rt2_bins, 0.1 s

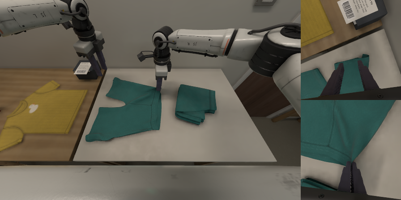R 536 -45 857, -1 0 -100, 100 0 -1, 3. L 589 254 932, 4 5 -100, 97 -26 3, 40. Base. Head 0 54. Camera 143 0 1290, 58 0 -81, 0 -100 0

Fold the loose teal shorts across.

0 128 128 128 128 128 128 255 131 126 127 125 131 140 175 128 128 128 128 128
